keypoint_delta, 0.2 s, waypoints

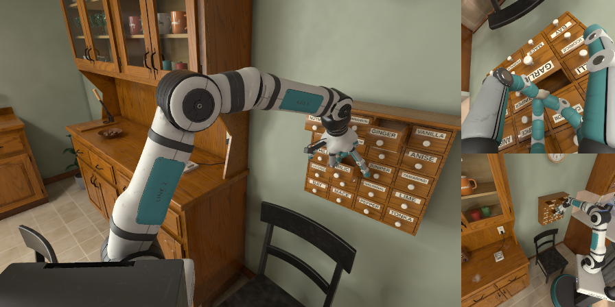R 370 365 757, 39 82 42, 56 -57 60, 7, tips 0 -13 132, 93 -30 143, 8 11 131, -6 7 132, -93 -30 143. Camera 709, 0 42 91, 100 0 0

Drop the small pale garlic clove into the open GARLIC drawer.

R522502526506495506498503497t500502499i501500500m497497497r501499499l499500500
